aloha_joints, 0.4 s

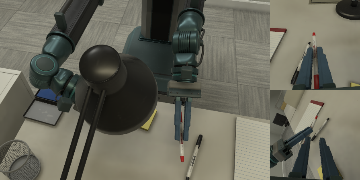R joints 1 215 215 67 -83 156, 917 29 125, 14 91 -39, 40 -42 -82, 20. L joints -3 122 142 -15 -35 -161, 910 160 85, 82 11 -56, 13 -99 0, 9. Torso joints 481. Camera 1227 105 659, -60 -12 -79, -20 98 0
[-0.053, 0.122, 0.142, -0.263, -0.620, -2.816, 0.12, 0.020, 0.215, 0.215, 1.163, -1.445, 2.718, 0.24, 0.481]

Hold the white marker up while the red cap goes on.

[-0.055, 0.122, 0.142, -0.269, -0.616, -2.810, 0.01, 0.021, 0.215, 0.215, 1.163, -1.446, 2.719, 0.24, 0.470]
